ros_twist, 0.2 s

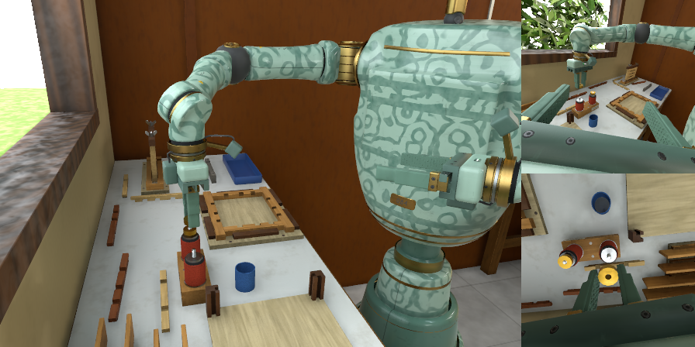R 569 -214 180, 0 1 -100, 37 93 1, 27. L 388 93 326, 19 -98 -7, -98 -19 -9, 110. Base. Camera 937 360 527, -64 -68 -36, -73 68 2

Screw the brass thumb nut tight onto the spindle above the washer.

right_twist: {linear: {x: 0.000, y: 0.003, z: 0.001}, angular: {x: -0.02, y: 0.00, z: 0.05}}
right_gripper: {position: 0.001}
left_twist: {linear: {x: 0.000, y: 0.000, z: 0.000}, angular: {x: 0.00, y: 0.00, z: 0.00}}
left_gripper: {position: 0.110}
cmd_vel: {linear: {x: 0.000, y: 0.000}, angular: {z: 0.00}}
